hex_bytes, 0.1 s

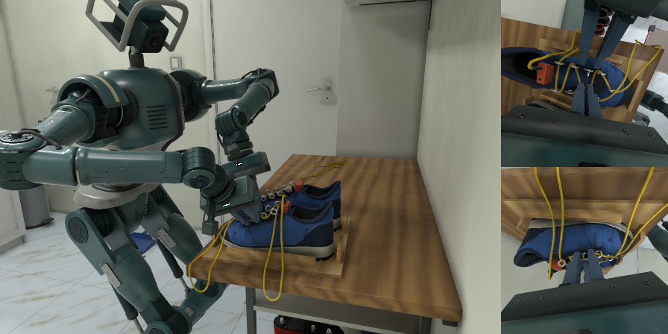R -10 333 786, 43 71 55, -90 34 25, 14. L 3 331 841, 26 91 -32, -91 34 25, 4. Base. Camera 435, -1 27 96, 100 3 0

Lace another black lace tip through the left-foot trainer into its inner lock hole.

80C7FC81B800800800E868187FD813800800800FFB800800800
